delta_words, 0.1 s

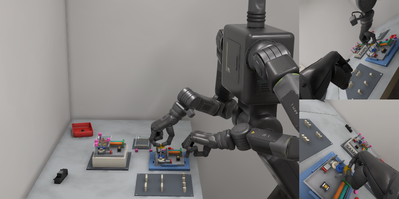R 41 703 1828, -7 100 1, -98 -6 -20, 0, tips 18 36 106, 19 55 108, 6 45 63, -10 43 56, -22 42 51. L 134 655 1625, -55 82 17, 70 56 -43, 0, tips 21 -44 80, 17 -48 125, 6 -44 74, -10 -40 66, -22 -39 59. Base. Camera 762, 0 27 96, 100 0 0

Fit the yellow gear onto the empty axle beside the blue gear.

R right 1 down 3t501506497i501494497m500500501r500500500l500500500 L right 0t500500499i500500500m500500500r500500500l500500500
